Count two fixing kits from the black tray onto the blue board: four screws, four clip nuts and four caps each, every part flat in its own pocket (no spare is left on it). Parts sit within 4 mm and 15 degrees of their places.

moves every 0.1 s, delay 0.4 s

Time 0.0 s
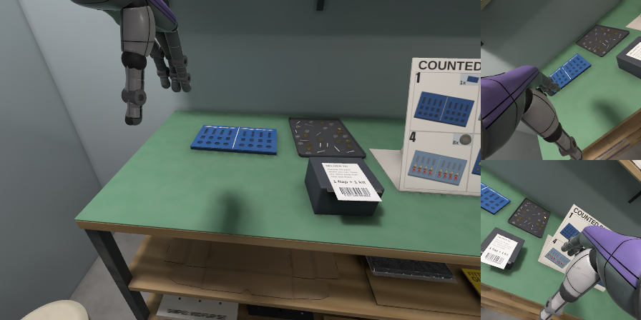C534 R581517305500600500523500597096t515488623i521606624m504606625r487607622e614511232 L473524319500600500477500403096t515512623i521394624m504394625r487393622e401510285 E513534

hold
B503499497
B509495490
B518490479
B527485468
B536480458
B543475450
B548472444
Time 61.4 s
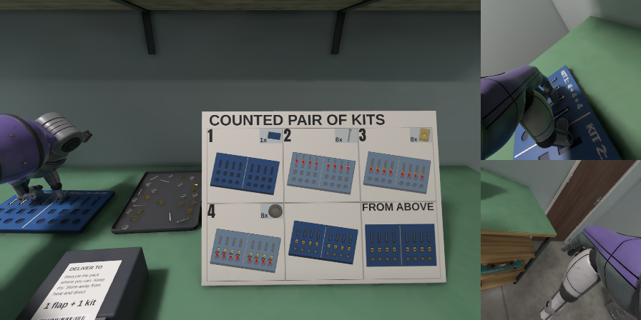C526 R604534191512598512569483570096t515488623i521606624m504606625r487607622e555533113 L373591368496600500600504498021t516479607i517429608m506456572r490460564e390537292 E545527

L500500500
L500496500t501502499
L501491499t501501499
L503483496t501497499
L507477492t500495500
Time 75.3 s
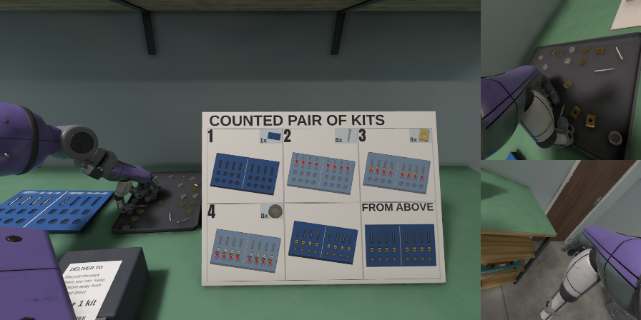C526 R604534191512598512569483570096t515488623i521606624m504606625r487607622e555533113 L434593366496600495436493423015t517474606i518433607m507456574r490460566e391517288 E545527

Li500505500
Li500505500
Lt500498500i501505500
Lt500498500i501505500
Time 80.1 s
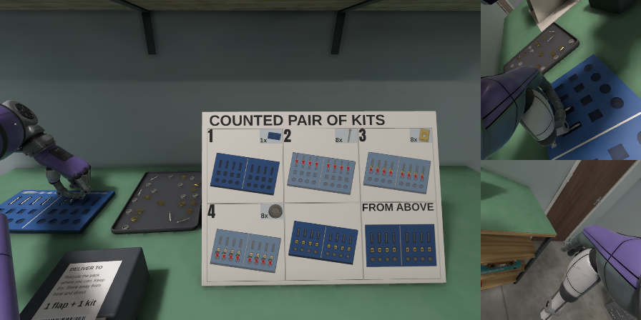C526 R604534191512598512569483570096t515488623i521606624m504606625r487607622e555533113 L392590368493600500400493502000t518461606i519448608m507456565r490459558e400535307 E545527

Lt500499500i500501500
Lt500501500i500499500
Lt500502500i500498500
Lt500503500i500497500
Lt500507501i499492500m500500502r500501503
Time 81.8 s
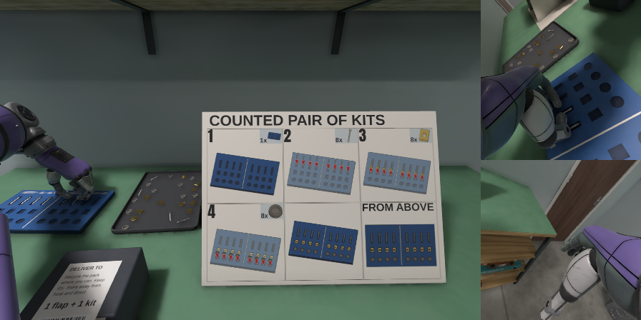C526 R604534191512598512569483570096t515488623i521606624m504606625r487607622e555533113 L393588368493600500400493501004t518467607i518439608m506457574r490460566e400535306 E545527

L557490492500493497500
L561493491500492496500
L562497492500491495500
L562500493500491495500
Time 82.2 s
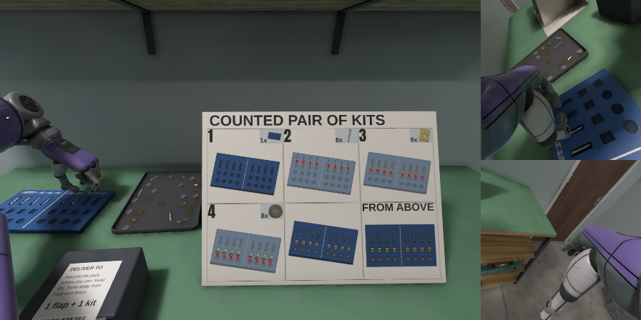C526 R604534191512598512569483570096t515488623i521606624m504606625r487607622e555533113 L404583367493600500400493496004t518467607i518439608m506457574r490460566e394530298 E545527

L563503492501492496500
L563506492501492496500
L552509493501493496500
L537512495501495497500
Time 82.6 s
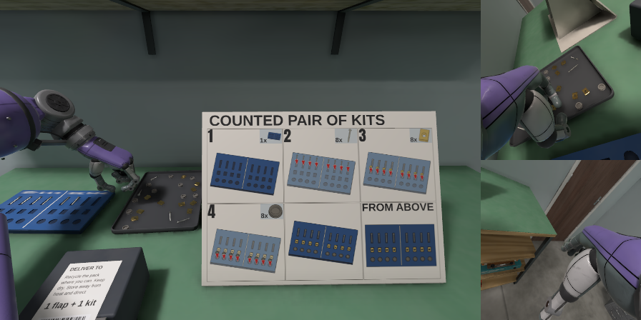C526 R604534191512598512569483570096t515488623i521606624m504606625r487607622e555533113 L434581363499600500402499482004t518467607i518439608m506457574r490460566e391527292 E545527

L519510498500497498500
L508505500
hold
hold
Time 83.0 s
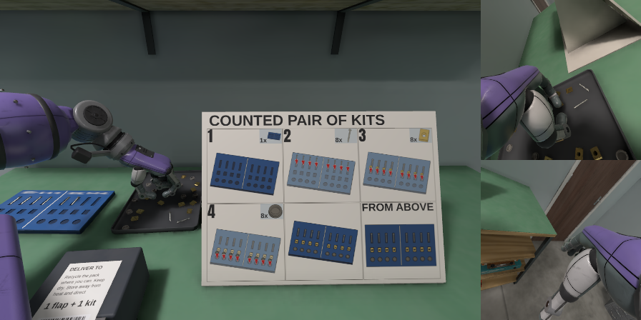C526 R604534191512598512569483570096t515488623i521606624m504606625r487607622e555533113 L453584360502600501403502474004t518467607i518439608m506457574r490460566e392526294 E545527

L499500500
hold
hold
hold
L499500500
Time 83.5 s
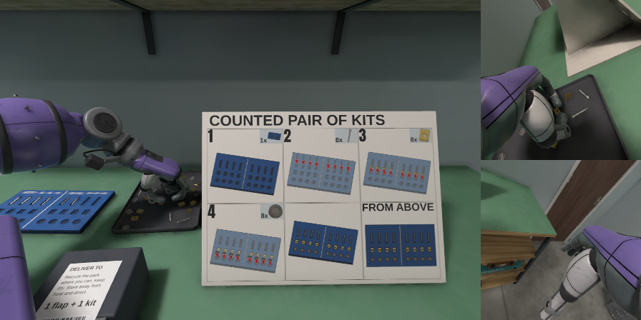C526 R604534191512598512569483570096t515488623i521606624m504606625r487607622e555533113 L455586360503600500404503473004t518467607i518439608m506457574r490460566e392527294 E545527

hold
hold
hold
L503511491
L506521483501500500500
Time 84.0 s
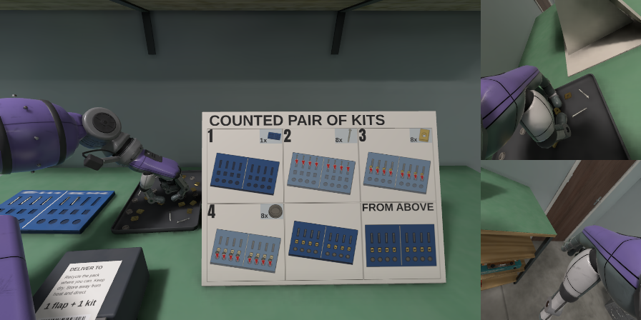C526 R604534191512598512569483570096t515488623i521606624m504606625r487607622e555533113 L454586360503600501404503473004t518467607i518439608m506457574r490460566e392527294 E545527

L504520486
L501514495
L500508500
hold
hold
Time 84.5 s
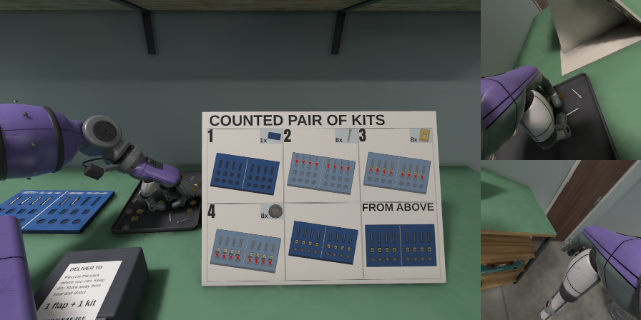C526 R604534191512598512569483570096t515488623i521606624m504606625r487607622e555533113 L456592356503600501404503473004t518467607i518439608m506457574r490460566e391526293 E545527

Lt500495500i501505500
hold
hold
Li500505500
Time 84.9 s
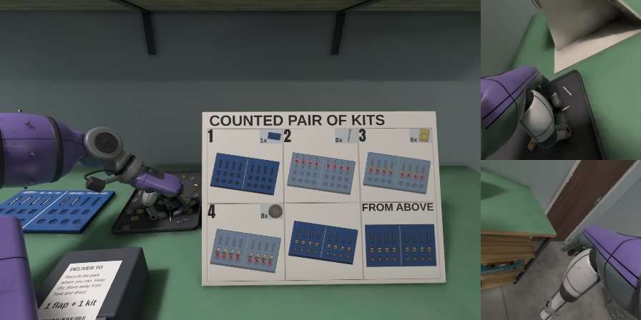C526 R604534191512598512569483570096t515488623i521606624m504606625r487607622e555533113 L456594356503600502404503473004t518467606i518439608m506457574r490460566e391526293 E545527

Li500505500
Lt500498500i500505500
Lt500497500
Lt500496500
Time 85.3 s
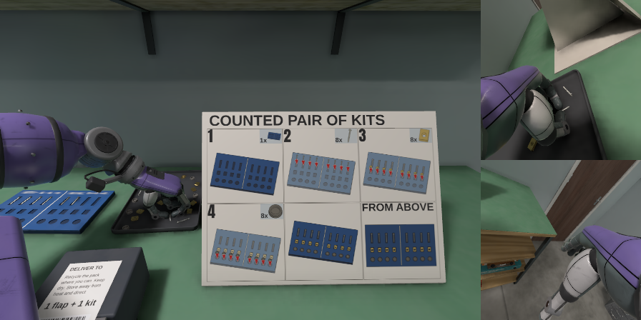C526 R604534191512598512569483570096t515488623i521606624m504606625r487607622e555533113 L456594356503600502404504473000t518462606i519445608m506457574r490460566e391526293 E545527

Lt500501500i500501500
Lt500499498i501503498m500500499r500500499
Lt500497497i501504497m500500497r500500497
hold
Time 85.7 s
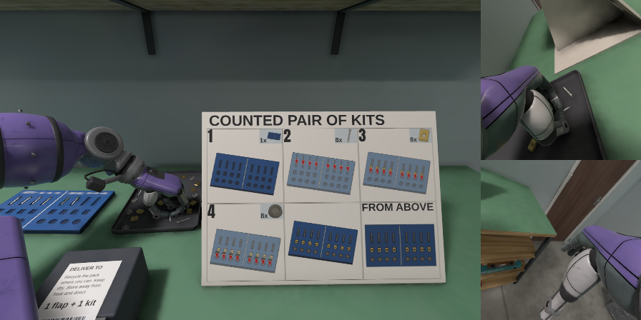C526 R604534191512598512569483570096t515488623i521606624m504606625r487607622e555533113 L456594356503600502404504473000t518460607i519447608m506457574r490460566e391526293 E545527

L499498499t500497499m500500497r500500497
L499494499m500500497r500500497e499503499
L500488500m500500497
L501484501m500500497r500500497
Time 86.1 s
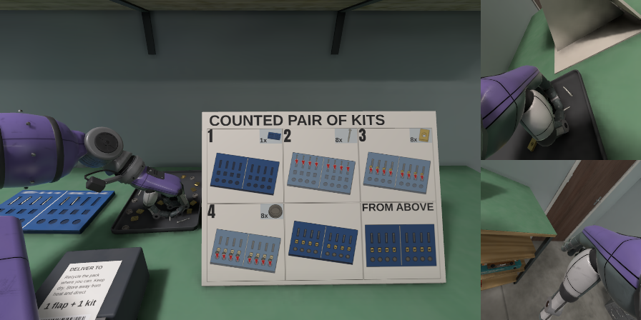C526 R604534191512598512569483570096t515488623i521606624m504606625r487607622e555533113 L456594356503600501404503473000t518461606i519448607m506457571r490460563e391526293 E545527

L500486500
L500492500m500500497r500499498
hold
hold
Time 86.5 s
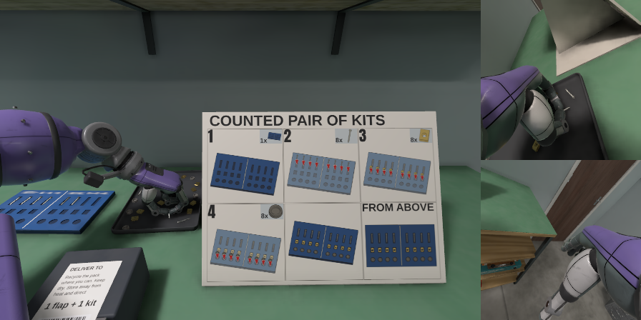C526 R604534191512598512569483570096t515488623i521606624m504606625r487607622e555533113 L456589356503600502404503473000t518461606i519448607m506456568r490460560e390526292 E545527

Lm500499499r500499499
hold
hold
L501500500
hold
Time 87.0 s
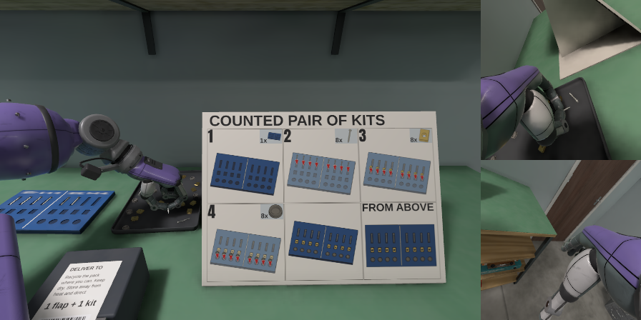C526 R604534191512598512569483570096t515488623i521606624m504606625r487607622e555533113 L456587355503600501404503473000t518461606i519448607m506456565r490458558e390526291 E545527

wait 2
L492494502499502500500
L481488504499503500500
L465486507500505500500
L452489510500507500500
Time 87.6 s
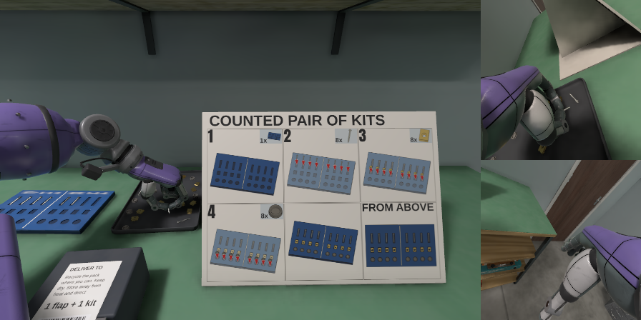C526 R604534191512598512569483570096t515488623i521606624m504606625r487607622e555533113 L456587355503600501404503473000t518461606i519448607m506456565r490458557e390526292 E545527

L445493512500508500500
L443496513500508500500
L444499512500508500500
L443502512500509501500
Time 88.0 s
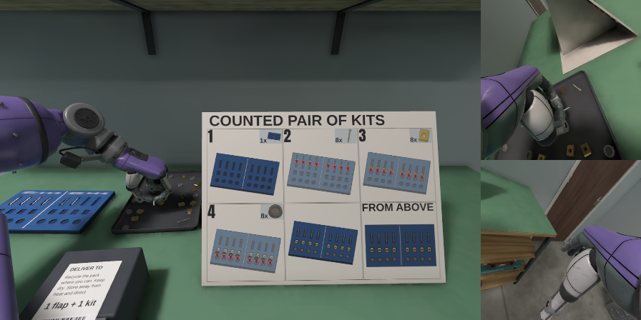C526 R604534191512598512569483570096t515488623i521606624m504606625r487607622e555533113 L443582358503600501402503480000t518461606i519448607m506456565r490458557e389527289 E545527

L444505512499509501500
L447508512499508501500
L461510509500505501500
L475512506500503502500
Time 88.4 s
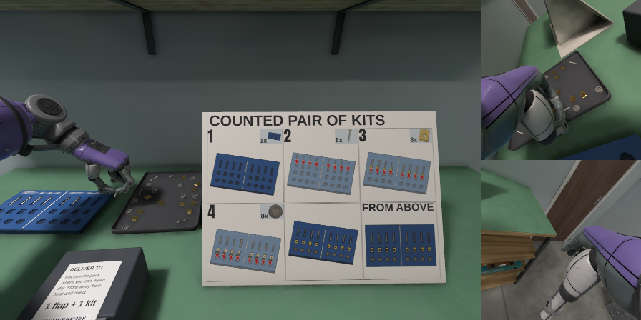C526 R604534191512598512569483570096t515488623i521606624m504606625r487607622e555533113 L418581364504600501400504492000t518461606i519448607m506456565r490458557e391530293 E545527

L488508503500502502500
L496503501
hold
hold
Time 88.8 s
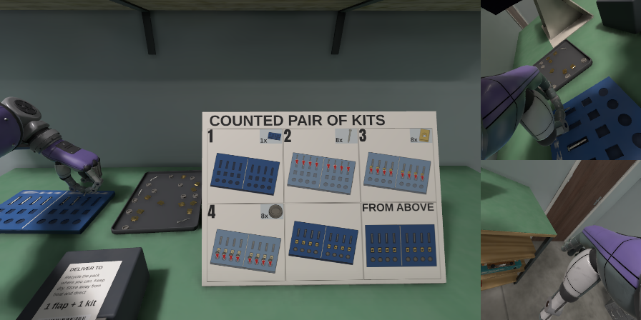C526 R604534191512598512569482570096t515488623i521606624m504606625r487607622e555533113 L401585367504600500400504501000t518461606i519448607m506456565r490458557e397534303 E545527

L500507501
L500514502
L500513502
L499508501
L500504500
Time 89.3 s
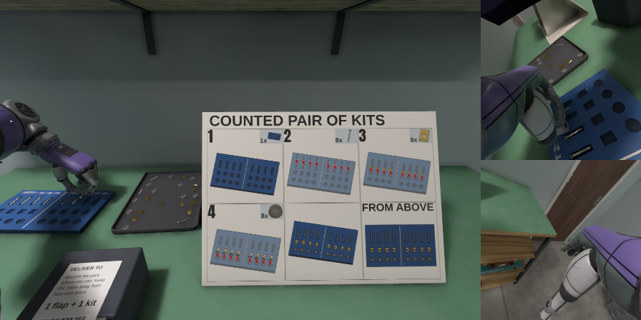C526 R604534191512598512569483570096t515488623i521606624m504606625r487607622e555533113 L400586368504600500400504502000t518461606i519448607m506456565r490458557e398535305 E545527

hold
hold
hold
Lt500499499i500502499
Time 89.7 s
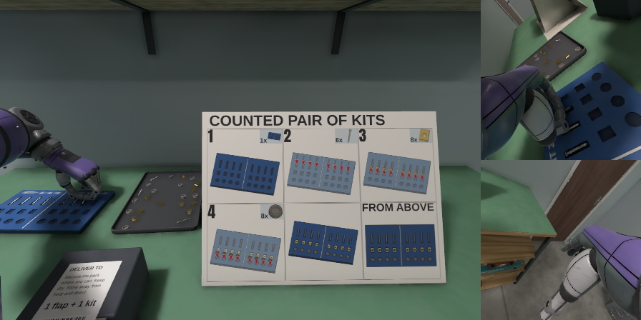C526 R604534191512598512569483570096t515488623i521606624m504606625r487607622e555533113 L399591368503600500400503502000t518461606i519448607m506456565r490458557e399536306 E545527

Lt500501500i500501500
Li500499500
Lt500502500i500498500
Lt500503500i500495500m500500501r500500501
Lt500507500i499491500m500502504r500501504
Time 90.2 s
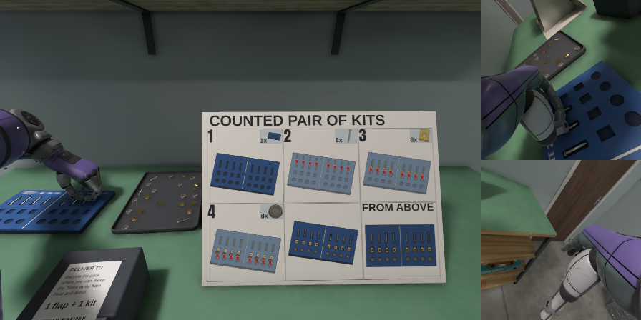C526 R604534191512598512569483570096t515488623i521606624m504606625r487607622e555533113 L399591368503600500400503502000t518461606i519448608m506456565r490458557e399536306 E545527

Lt500505500m500500506r500501505
Lm500500506r500501505
Lm500500505r500501504
Lr500501503
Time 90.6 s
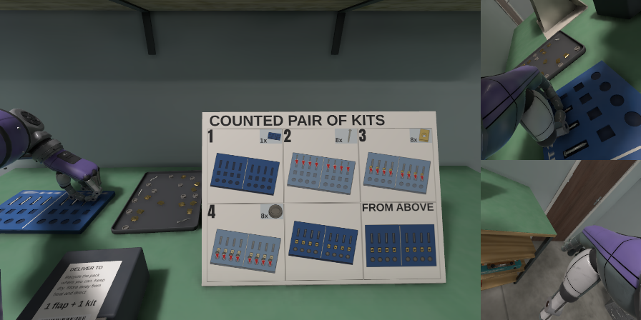C526 R604534191512598512569483570096t515488623i521606624m504606625r487607622e555533113 L399591368503600500400503502000t517465606i519443608m506456566r490458559e399536306 E545527

Lm500500502
Lr500500501
L500497500
L500493500
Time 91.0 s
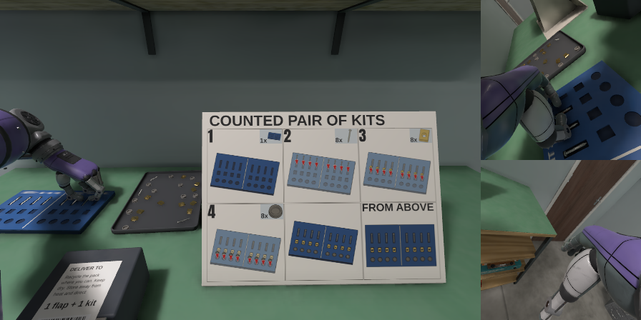C526 R604534191512598512569483570096t515488623i521606624m504606625r487607622e555533113 L399591368503600500400503502005t517468606i518438608m506457573r490460565e399536306 E545527

L500486500500499500500
L502477502500496500500
L505469505500487499500
L510462509500474499500
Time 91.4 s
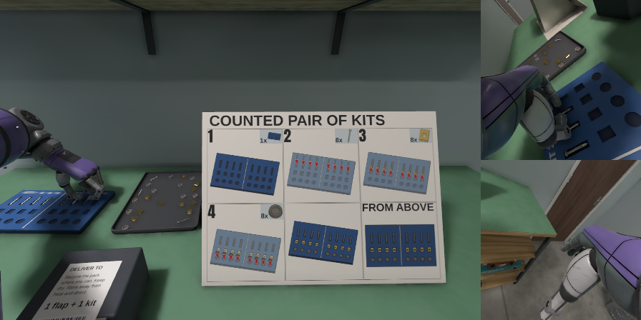C526 R604534191512598512569483570096t515488623i521606624m504606625r487607622e555533113 L399590368503600500400503502005t517468606i518438608m506457574r490460566e399535306 E545527

L514464513500465498500
L516473514501462497500
L516482514501461498500
L516488514502461498500
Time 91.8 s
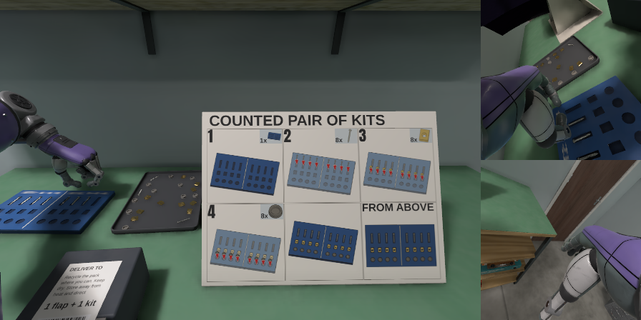C526 R604534191512598512569483570096t515488623i521606624m504606625r487607622e555533113 L403575371503600501403504474006t517468606i518438608m506457574r490460566e395531300 E545527

L517491515503460498500
L516494515503459498500e500471484
L515497514502461499500
L514500513503466499500
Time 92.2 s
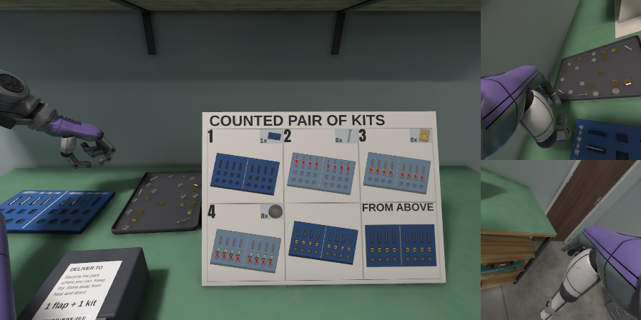C526 R604534191512598512569483570096t515488623i521606624m504606625r487607622e555533113 L409567377504600505433506426006t517468606i518438608m506456574r490460566e389524287 E545527

L514502511503469499500
L513503511502470500500
L514505511502471500500
L515508511502471500500e532479524
